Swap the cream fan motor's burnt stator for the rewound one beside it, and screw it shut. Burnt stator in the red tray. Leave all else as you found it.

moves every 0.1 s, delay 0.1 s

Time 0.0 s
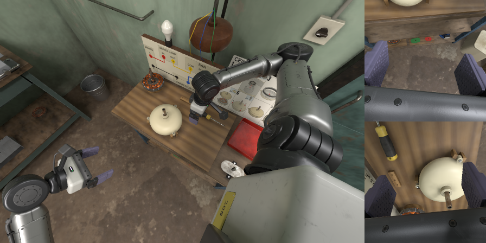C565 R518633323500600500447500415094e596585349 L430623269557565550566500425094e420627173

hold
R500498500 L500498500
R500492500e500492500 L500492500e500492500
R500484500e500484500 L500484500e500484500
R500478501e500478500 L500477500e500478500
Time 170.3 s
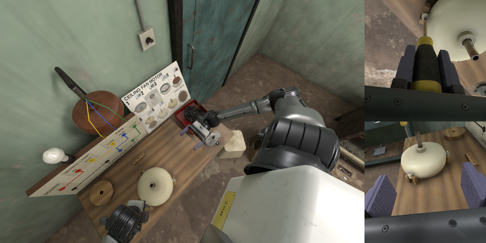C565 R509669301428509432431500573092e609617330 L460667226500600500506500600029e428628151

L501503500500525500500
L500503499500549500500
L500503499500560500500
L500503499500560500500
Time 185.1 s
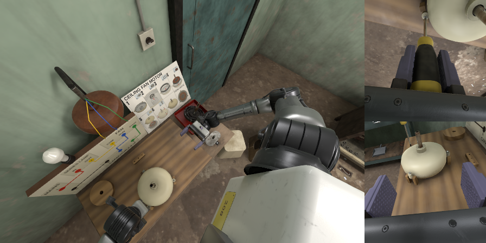C565 R509669301428509432431500573092e609617330 L460666225500600500556500583029e423623152

L500505500500464500500
L501508500
L500506501
hold
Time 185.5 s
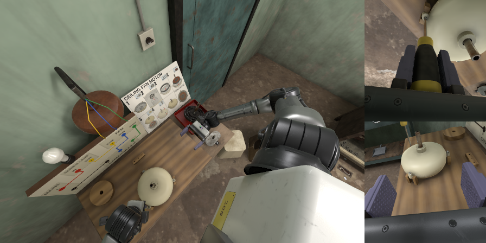C565 R509669301428509432431500573092e609617330 L460668225500600500506500600029e428628150

hold
hold
L500503499500524500500
L500503499500548500500
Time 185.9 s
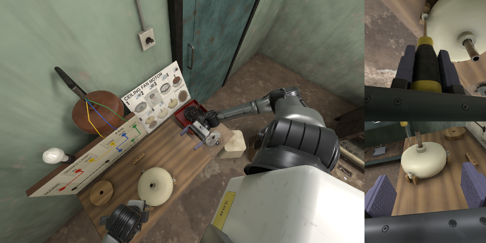C565 R509669301428509432431500573092e609617330 L460668226500600500506500600029e428628151

L500503499500560500500e481478507
L500503499500561500500
L500503499500561500500
L500503499500561500500
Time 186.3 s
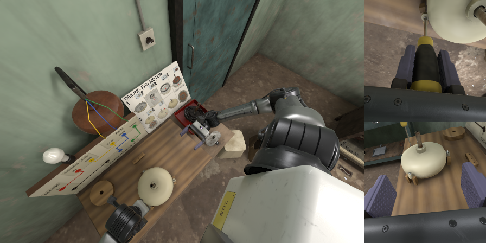C565 R509669301428509432431500573092e609617330 L460668225500600500573500568029e422620153

L500503500500561500500e485478510
L499503500500561500500
L499503500500561500500
L500503500501561500500
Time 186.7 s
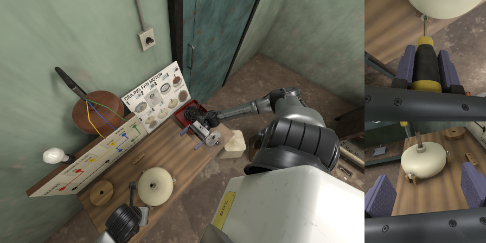C565 R509669301428509432431500573092e609617330 L460668225500600499599500488029e416612158

L500503500501560500500e489478513
L500503500500561500500
L500503501500561500500
L500503501500561500500
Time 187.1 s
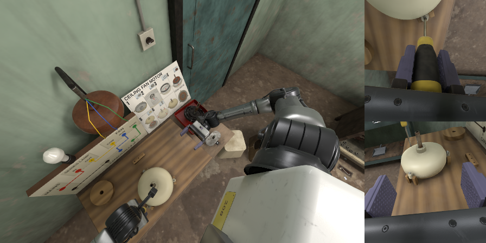C565 R509669301428509432431500573092e609617330 L460668225500600500555500417029e411603163

L500503500501561500500e492476517
L500503500501561500500
L500503501500561500500
L501503501500561500500
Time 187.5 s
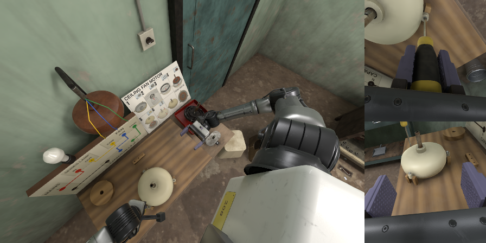C565 R509669301428509432431500573092e609617330 L460668226500600500482500402029e408593169

L501503500500560500500
L501503500501560500500e497474523
L501503500500561500500
L501502500500557500500
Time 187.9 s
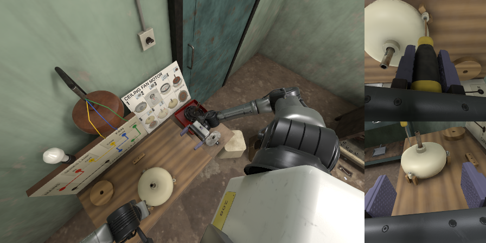C565 R509669301428509432431500573092e609617330 L460668226500600500409500459029e406583178

L501498500500537500500
L500495499500511500500e500496499
L500494500500479500500
L499497499500454500500
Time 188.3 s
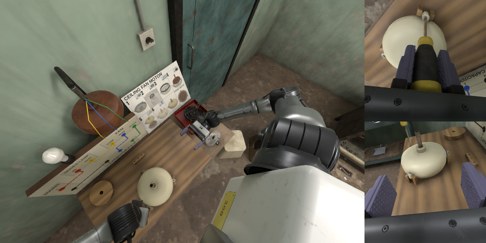C565 R509668301428509432431500573092e609617330 L460667226500600500401500511029e406576184

L499500499500443500500
L499500499500441500500
L500500500500441500500
L500500500500441500500e504523482
